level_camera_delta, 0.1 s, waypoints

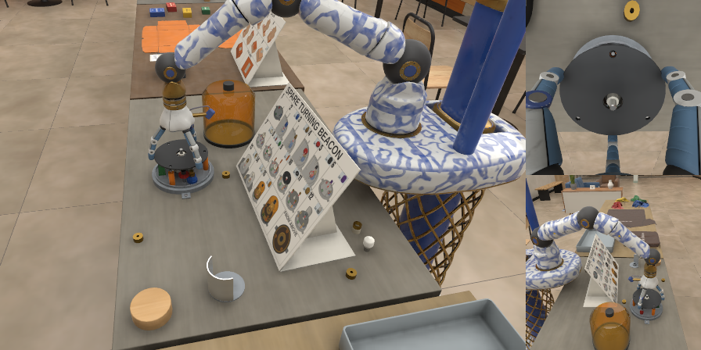R -208 644 946, 2 100 -1, -29 0 -96, 142, tips 0 -81 146, 71 39 147, -72 40 145. Base. Camera 722, 2 60 80, 100 -4 0

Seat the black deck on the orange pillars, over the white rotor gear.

R501504500500500500490t500517504i487490505m513488505 B500500500
